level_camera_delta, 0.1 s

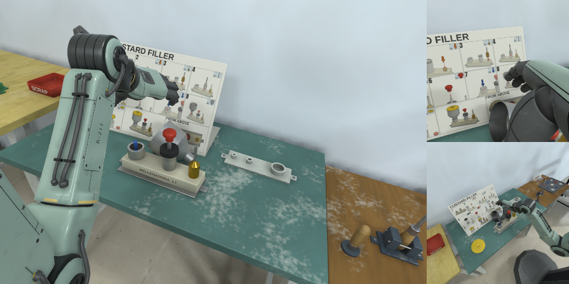R -172 315 595, -36 82 45, 76 -2 65, 115, tips 19 -36 134, 27 148 134, 5 147 136, -16 146 132. Camera 545, 7 58 81, 99 -11 0

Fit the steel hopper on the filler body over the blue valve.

R509518511492492488500t501511507i500489509m500489508r500489508
